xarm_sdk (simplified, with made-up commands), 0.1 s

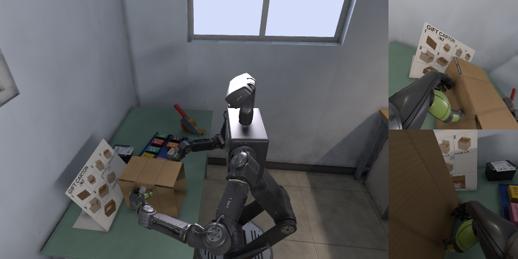R 444 -52 62, 6 71 -70, 98 -19 -11, 60, tips 15 9 124, 21 84 125, 4 84 125, -12 85 122, -27 87 109. L 492 193 227, -22 -91 -36, -97 16 17, 60, tips 15 -9 124, 21 -84 125, 4 -85 125, -13 -85 121, -27 -86 109. Base. Camera 201 1051 1177, 5 -82 -57, -100 -5 -1
right.set_servo_cartesian([444.0, -52.4, 61.7, -171.3, -44.5, 72.7])
right.set_gripper_position(529)
right.move_thumb(15.2, 9.1, 124.2)
right.move_index(20.9, 83.5, 125.3)
right.move_middle(3.9, 84.2, 125.2)
right.move_ring(-12.4, 84.8, 121.7)
right.move_little(-27.5, 86.9, 109.5)
left.set_servo_cartesian([492.5, 193.1, 227.1, 154.7, -66.6, -76.2])
left.set_gripper_position(530)
left.move_thumb(15.4, -9.3, 124.4)
left.move_index(21.1, -83.9, 124.9)
left.move_middle(4.1, -84.6, 125.1)
left.move_ring(-12.9, -84.6, 121.4)
left.move_little(-27.4, -86.4, 109.4)
base.move(0.0, 0.0, 0.0)

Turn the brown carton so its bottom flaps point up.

right.set_servo_cartesian([444.2, -50.4, 79.2, -162.4, -51.8, 64.5])
right.set_gripper_position(532)
right.move_thumb(15.4, 9.1, 124.2)
right.move_index(20.9, 84.6, 125.3)
right.move_middle(3.9, 84.4, 125.2)
right.move_ring(-12.3, 85.3, 121.7)
right.move_little(-27.4, 86.9, 109.5)
left.set_servo_cartesian([492.2, 190.1, 216.1, 142.0, -68.1, -63.7])
left.move_thumb(15.5, -9.4, 124.0)
left.move_index(21.7, -84.1, 125.5)
left.move_middle(4.1, -84.5, 125.1)
left.move_ring(-12.8, -85.2, 122.1)
left.move_little(-27.3, -86.4, 109.4)
